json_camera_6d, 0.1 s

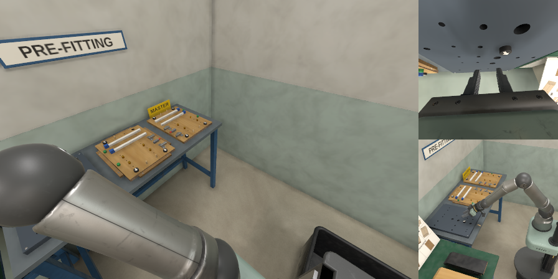R -582 201 635, -73 23 64, -43 57 -70, 33. Base. Camera 609, 0 -77 -63
{"arm": {"position": [-0.582, 0.201, 0.635], "rotation": [0.529, 0.787, 0.317, -0.431, 0.571, -0.699], "gripper": 0.033}, "base": [0.000, 0.000, 0.000]}

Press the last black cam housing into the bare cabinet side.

{"arm": {"position": [-0.580, 0.228, 0.615], "rotation": [0.538, 0.763, 0.358, -0.355, 0.591, -0.725], "gripper": 0.033}, "base": [0.000, 0.000, 0.000]}
